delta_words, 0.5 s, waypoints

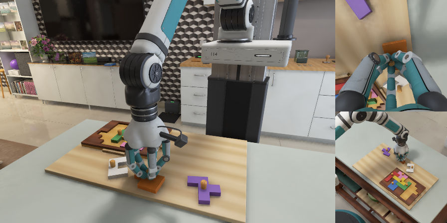R -59 335 422, -1 100 0, -100 -1 0, 11, tips 0 -13 148, 14 -4 147, 8 12 148, -8 11 148, -13 -4 148. Camera 376, -1 38 92, 100 3 0

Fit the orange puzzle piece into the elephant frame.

R left 30 up 50 away 60 ccw 20 close 11t500515491i481506488m488483488r512483486l520506488
